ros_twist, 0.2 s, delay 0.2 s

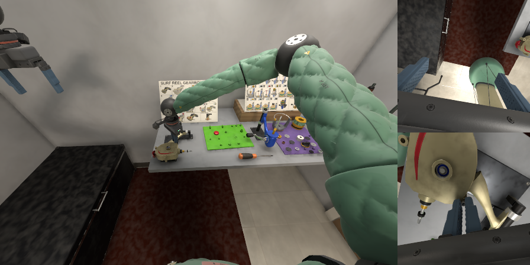R 690 92 885, 0 0 -100, 79 62 0, 7. L 603 498 1233, 0 0 -100, 0 -100 0, 110. Base. Head -4 41. Camera 128 -2 1426, 75 -5 -66, -7 -100 0

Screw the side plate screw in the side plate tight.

right_twist: {linear: {x: 0.000, y: 0.000, z: 0.000}, angular: {x: 0.00, y: -0.01, z: 1.01}}
right_gripper: {position: 0.022}
left_twist: {linear: {x: 0.000, y: 0.000, z: 0.000}, angular: {x: 0.00, y: 0.00, z: 0.00}}
left_gripper: {position: 0.110}
cmd_vel: {linear: {x: 0.000, y: 0.000}, angular: {z: 0.00}}
head: {pan: 0.00, tilt: 0.00}
